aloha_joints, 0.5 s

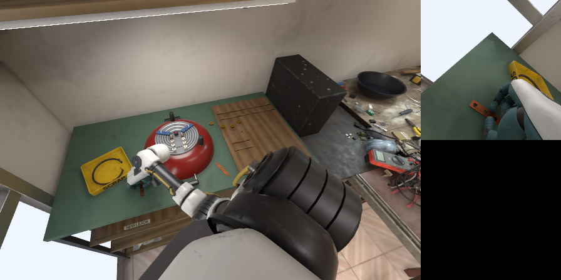R joints 14 -1 83 33 -74 -58, 481 -123 -4, 4 5 -100, 56 82 6, 3, tips 17 33 106, 18 58 108, 7 45 63, -10 42 56, -22 41 52. Torso joints 455. Base. Head -51 51. Camera 39 -62 732, 40 -49 -78, -78 -63 0
[0.243, -0.018, 1.447, 0.570, -1.291, -1.020, 0.03, 0.017, 0.033, 0.106, 0.018, 0.058, 0.108, 0.007, 0.045, 0.063, -0.010, 0.042, 0.056, -0.022, 0.041, 0.052, 0.455, 0.000, 0.000, 0.000, -0.890, 0.888]

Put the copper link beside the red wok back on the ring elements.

[0.247, 0.001, 1.588, 0.571, -1.423, -0.944, 0.00, 0.018, 0.038, 0.104, 0.019, 0.051, 0.105, 0.007, 0.045, 0.063, -0.011, 0.042, 0.056, -0.022, 0.042, 0.051, 0.455, 0.000, 0.000, 0.000, -0.890, 0.888]
